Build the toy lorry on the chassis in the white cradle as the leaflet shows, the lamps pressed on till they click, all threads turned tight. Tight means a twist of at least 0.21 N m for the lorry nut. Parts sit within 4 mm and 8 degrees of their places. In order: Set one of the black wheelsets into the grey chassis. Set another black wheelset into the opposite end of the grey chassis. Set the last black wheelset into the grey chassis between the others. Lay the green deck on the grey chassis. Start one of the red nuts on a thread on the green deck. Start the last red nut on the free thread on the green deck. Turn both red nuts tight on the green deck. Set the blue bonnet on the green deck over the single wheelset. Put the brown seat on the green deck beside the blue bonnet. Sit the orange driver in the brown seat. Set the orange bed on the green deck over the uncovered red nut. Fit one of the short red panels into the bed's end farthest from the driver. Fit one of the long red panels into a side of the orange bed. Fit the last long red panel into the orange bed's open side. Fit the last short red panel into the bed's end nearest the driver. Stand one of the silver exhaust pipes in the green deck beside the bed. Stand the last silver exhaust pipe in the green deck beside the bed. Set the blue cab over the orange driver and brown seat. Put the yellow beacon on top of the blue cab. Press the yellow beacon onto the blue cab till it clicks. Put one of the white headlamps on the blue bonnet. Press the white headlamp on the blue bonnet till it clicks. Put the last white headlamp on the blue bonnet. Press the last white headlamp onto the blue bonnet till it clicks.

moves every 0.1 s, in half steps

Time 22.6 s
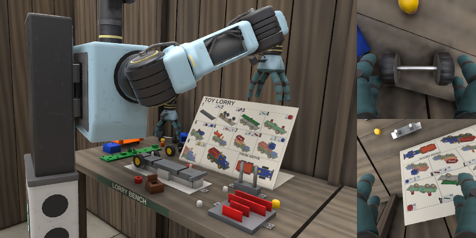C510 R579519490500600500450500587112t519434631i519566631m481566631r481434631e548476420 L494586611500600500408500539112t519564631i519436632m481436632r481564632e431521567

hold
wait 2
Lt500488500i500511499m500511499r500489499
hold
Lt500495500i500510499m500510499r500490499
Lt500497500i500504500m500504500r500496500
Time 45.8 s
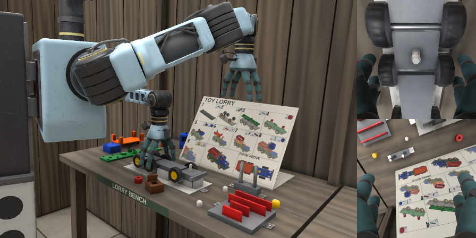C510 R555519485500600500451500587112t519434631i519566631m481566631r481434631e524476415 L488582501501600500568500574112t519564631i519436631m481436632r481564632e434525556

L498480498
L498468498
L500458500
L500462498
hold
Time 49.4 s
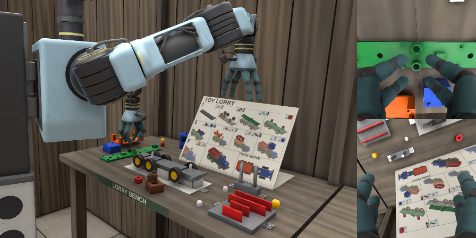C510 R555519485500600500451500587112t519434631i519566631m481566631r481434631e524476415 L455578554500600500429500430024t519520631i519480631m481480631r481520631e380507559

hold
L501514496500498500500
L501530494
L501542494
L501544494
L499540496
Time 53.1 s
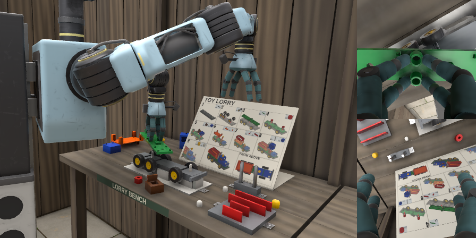C510 R555519485500600500451500587112t519434631i519566631m481566631r481434631e523476415 L485563510499600501538501408014t519515631i519484631m481484631r481515631e426512562

L578496377498406498500
L563510399498424498500
L543530431498446498500
L523536461500468498500
L508528483
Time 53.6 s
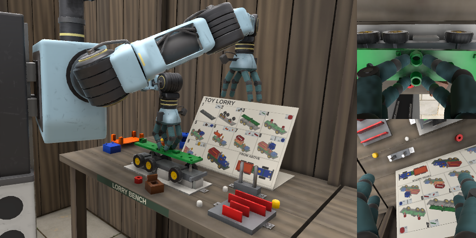C510 R555519485500600500451500587112t519434631i519566631m481566631r481434631e523476415 L496567494499600501574501432014t519515631i519484631m481484631r481515631e446516551

hold
hold
L498500500498500500500
hold
hold
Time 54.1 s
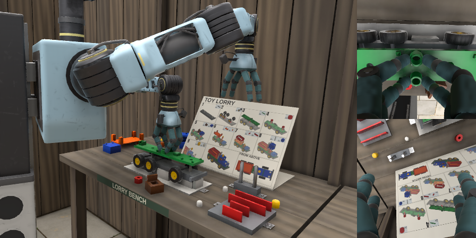C510 R555519485500600500451500587112t519434631i519566631m481566631r481434631e523476415 L496568493500600500575500433014t519515631i519484631m481484631r481515631e446517551

hold
L498502500
L498508500500502500500
L498512500
L498514498
L498512498
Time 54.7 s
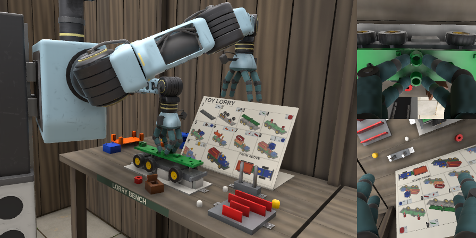C510 R555519485500600500451500587112t519434631i519566631m481566631r481434631e523476415 L496570494500600500574500433014t519515631i519484631m481484631r481515631e446518551

L498512498
L498512500
L498512500
L498512500
L498512498
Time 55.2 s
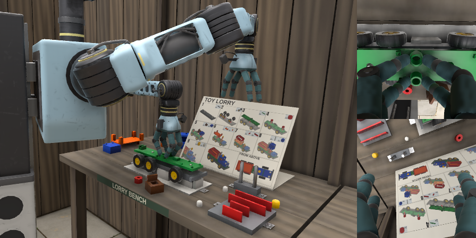C510 R555519485500600500451500587112t519434631i519566631m481566631r481434631e523476415 L496573493500600500574500433014t519515631i519484631m481484631r481515631e446519551

L498514498
L498514498
L498514500
L498512500
L498508500
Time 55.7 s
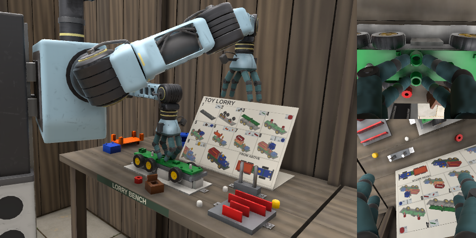C510 R555519485500600500451500587112t519434631i519566631m481566631r481434631e523476415 L496576493499600500574500433014t519515631i519484631m481484631r481515631e446520551

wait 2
Lt500494498i500510497m500509497r500491497
Lt500498499i500503499m500503499r500497499
Lt500501500i500499500m500499500r500501500
Lt500503500i500497500m500497500r500503500
Lt500504500i500497500m500496500r500504500
Lr500503500
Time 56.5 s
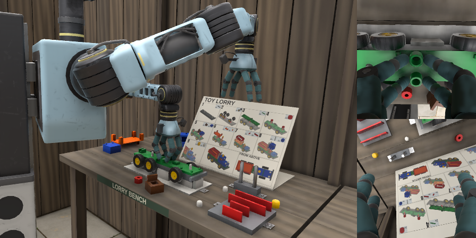C510 R555519485500600500451500587112t519434631i519566631m481566631r481434631e523476415 L496577493500600500574500433020t519518631i519482631m481482631r481518631e446520551

Li500498500m500499500
Li500498500
Li500498500
hold
L498498500i500498500
hold
L498492500i500498500
L500474500500498500500
L505456505500494500500
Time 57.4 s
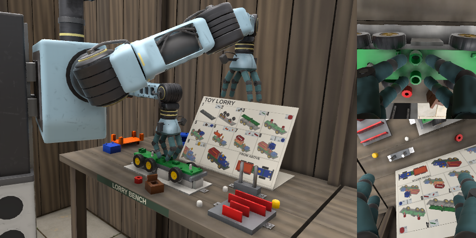C510 R555519485500600500451500587112t519434631i519566631m481566631r481434631e524476415 L496574494500600500574500433024t519519631i519479631m481481631r481519631e446520551

L520450519500476500500t500501500i500500501r500501500
L541456539502456500500m500499500
L568472565500428500500
L590492586500408500500
L593520590500404500500
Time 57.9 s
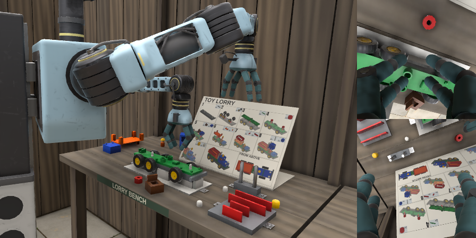C510 R555519485500600500451500587112t519434631i519566631m481566631r481434631e523476415 L508568505499600499595500469025t519520631i519479631m481480631r481520631e447517551

L582546581502412498500
L557564558502438498500
L534572535502462498500
L514554516502482498500
hold
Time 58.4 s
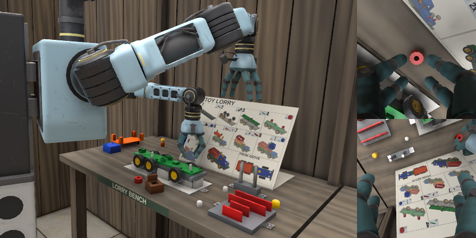C510 R555519485500600500451500587112t519434631i519566631m481566631r481434631e524476415 L518580514499600500600501504025t519520631i519479631m481480631r481520631e449521548

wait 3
L498500500
hold
L498500500
L498500500
hold
hold
L496516499
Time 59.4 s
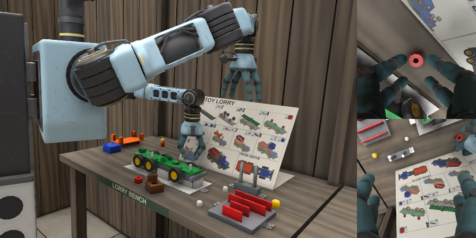C510 R555519485500600500451500587112t519434631i519566631m481566631r481434631e523476415 L518581515500600500600500504025t519520631i519479631m481480631r481520631e449521548

L496532499
L496544499
L498546498
L498540498
L498532498
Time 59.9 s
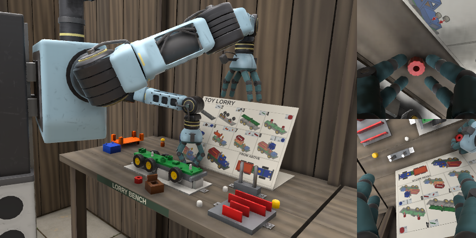C510 R555519485500600500451500587112t519434631i519566631m481566631r481434631e523476415 L518588515499600500600501504025t519520631i519479631m481480631r481520631e449525547

L498520500
L498510500
hold
hold
hold
Lt500496500i500506499m500504500r500495500
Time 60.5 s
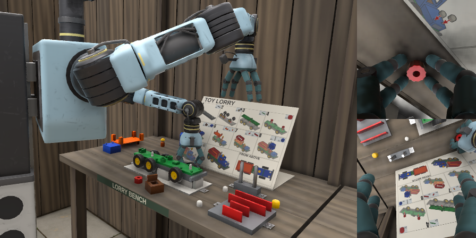C510 R555519485500600500451500587112t519434631i519566631m481566631r481434631e524476415 L518591515500600500600500504025t519520631i519479631m481480631r481520631e449526547

hold
Lt500496500
Lt500496500i500505500m500504500r500495500
Lt500496500m500504500r500495500
Lt500496500i500504500r500495500
Lt500496500i500504500m500504500r500495500
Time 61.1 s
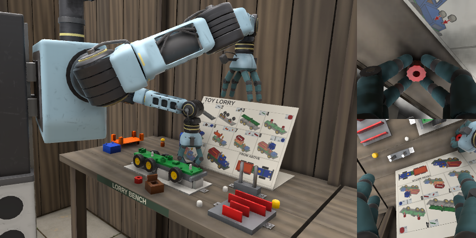C510 R555519485500600500451500587112t519434631i519566631m481566631r481434631e523476415 L518591515500600500600500504010t519513631i519487631m481486631r481512631e449526547

Lt500496500i500504500m500504500r500495500
Lt500496500i500504500m500504500r500495500
Lt500496500i500505500m500504500r500498500
Lt500499500i500501500m500499500
Lt500498499i500505498m500504498r500495498
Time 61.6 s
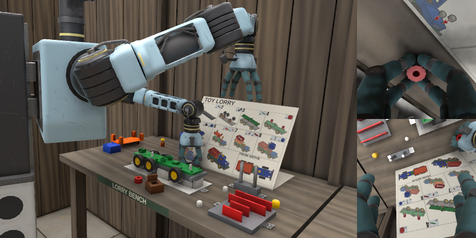C510 R555519485500600500451500587112t519434631i519566631m481566631r481434631e523476415 L518591515500600500600500504001t519509631i519491631m481489631r481508631e449526547

Lt500495497i500509495m500509496r500490495
Lt500493496i500512494m500513494r500487493
Lt500493497i500511495r500488495
Lm500510496
L498492500
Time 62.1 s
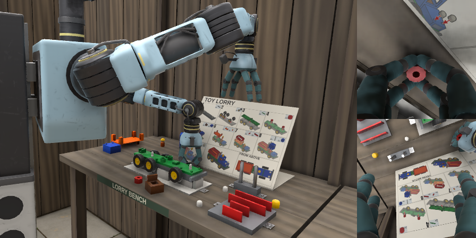C510 R555519485500600500451500587112t519434631i519566631m481566631r481434631e523476415 L518591515500600500600500504000t519506630i519494630m481493629r481504630e449526547

L498476500500498498500r500490495
L496458499500496498500t500498501i500502501m500502501r500500501
L488436497500488500500
L477422493500476500500i500502501m500503501
L451416486500452500500t500499499i500503499m500502499r500496499
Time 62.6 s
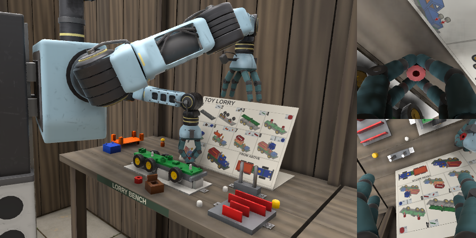C510 R555519485500600500451500587112t519434631i519566631m481566631r481434631e524476415 L516582514500600500599500510000t519506631i519493632m481492631r481506632e448522549

L428418483500426500500t500495498i500509496m500508497r500490496
L408432476500404502500t500491496i500514493m500512494r500486493e453478536
L396444475498392502500i500514493m500514494r500485493e445488535
L390454474498386502500t500491496e441494533
L391462472498386502500r500486493e444494529
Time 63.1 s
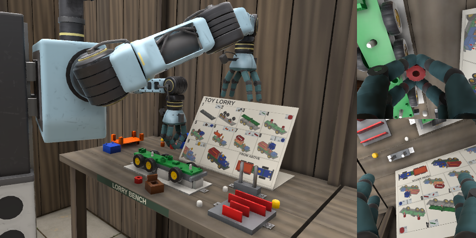C510 R555519485500600500451500587112t519434631i519566631m481566631r481434631e524476415 L499569510501600500575499566000t519505631i519494631m481493631r481505631e437519556

L398472475500392502500m500513493e449498524
L410488477499406504500
L434512484499432504500
L459532489500458502500
L479532493500478502500m500513494
